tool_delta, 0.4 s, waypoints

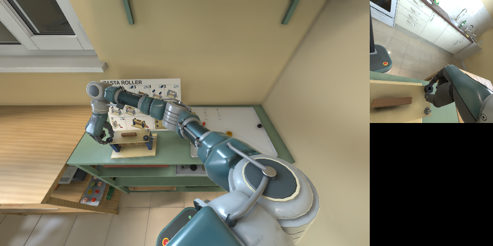R -356 492 313, 1 100 2, -39 2 -92, 10, tips 15 30 125, 15 67 125, 7 43 74, -10 40 66, -21 39 60. Base. Head -39 50. Camera 618, 0 77 64, 100 0 0

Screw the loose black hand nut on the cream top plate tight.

R502502502500500602490t502512496i503481495m500500495r500500495l501501495 B500500500
